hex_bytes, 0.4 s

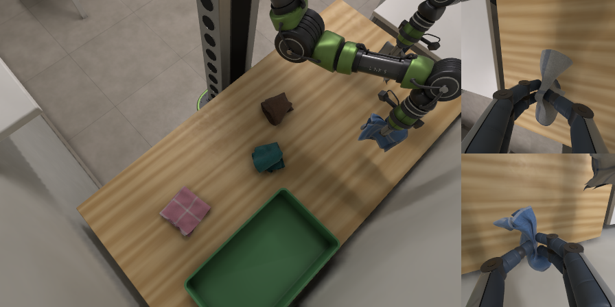R 483 759 363, 24 94 24, 67 -34 66, 1, tips 0 -14 145, 12 4 147, -12 5 147. L 574 774 643, 26 94 22, -71 34 -61, 0, tips 0 11 144, 12 -3 146, -12 -3 147. Base. Camera 1750, 1 94 33, 100 -1 0

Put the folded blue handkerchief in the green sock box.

7FF805802800800800FFF8008008008008008008008008008017FC803800800800FFF80080080080080080080080080078A2A8800
